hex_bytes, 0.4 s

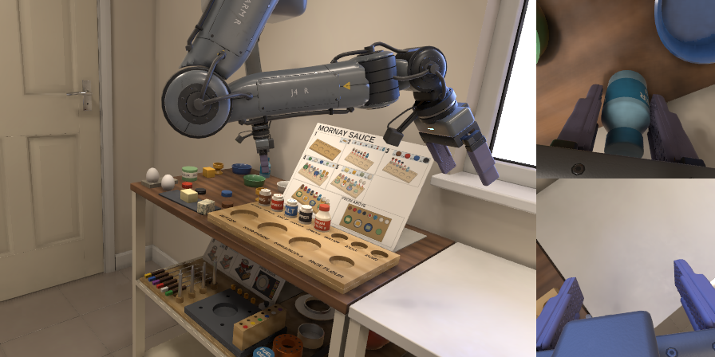R 370 158 717, 61 79 9, 25 -9 -96, 94. L 24 415 1603, 20 98 1, -6 0 100, 46. Base. Camera 453, 2 27 96, 100 -9 0

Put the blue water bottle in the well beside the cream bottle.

8008008008008008000007F77FF7D0800800800AA2800800800
